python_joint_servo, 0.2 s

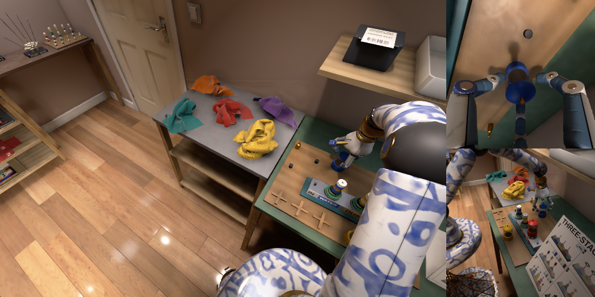R joints -11 39 -11 84 9 48 -5, 634 26 77, 18 0 -98, 98 4 18, 61, tips 0 -39 146, 33 19 146, -33 19 146. Torso joints 464. Base. Camera 4 192 682, 53 34 -78, 54 -84 0
arm.servo_j([-0.184, 0.675, -0.200, 1.467, 0.153, 0.836, -0.091])
arm.gripper.move(0.061)
arm.move_thumb(0.000, -0.039, 0.146)
arm.move_index(0.033, 0.019, 0.146)
arm.move_middle(-0.033, 0.019, 0.146)
torso.move(0.464)
base.move(0.000, 0.000, 0.000)

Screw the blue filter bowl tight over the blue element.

arm.servo_j([-0.159, 0.764, -0.188, 1.344, 0.160, 0.974, -0.094])
arm.move_index(0.033, 0.018, 0.146)
arm.move_middle(-0.034, 0.019, 0.146)
